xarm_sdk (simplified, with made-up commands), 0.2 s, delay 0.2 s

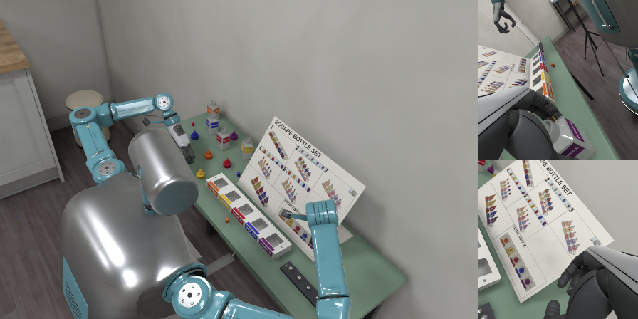R 498 -241 193, 0 0 -100, 92 39 0, 13, tips 17 26 106, 18 64 107, 6 44 73. L 410 381 60, 0 -1 -100, -18 98 -1, 59, tips 15 -10 124, 21 -84 125, 4 -84 126. Base. Camera -148 -657 1092, 47 58 -66, 81 -59 6
right.set_servo_cartesian([498.1, -241.1, 193.0, 179.7, -0.1, 112.7])
right.set_gripper_position(116)
right.move_thumb(16.8, 25.5, 105.8)
right.move_index(17.8, 63.6, 106.6)
right.move_middle(6.0, 43.6, 73.0)
left.set_servo_cartesian([409.5, 380.8, 60.1, -179.6, -0.3, -169.9])
left.set_gripper_position(524)
left.move_thumb(15.0, -9.8, 124.1)
left.move_index(21.1, -83.9, 125.3)
left.move_middle(4.2, -84.1, 125.7)
base.move(0.0, 0.0, 0.0)

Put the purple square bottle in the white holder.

right.set_gripper_position(87)
right.move_thumb(17.2, 28.3, 106.2)
right.move_index(17.5, 64.8, 107.9)
right.move_middle(6.0, 43.5, 74.7)
left.set_servo_cartesian([409.5, 380.8, 59.1, -179.6, -0.3, -169.9])
left.set_gripper_position(306)
left.move_thumb(15.0, -21.0, 124.1)
left.move_index(21.0, -73.5, 125.3)
left.move_middle(3.7, -73.7, 125.1)
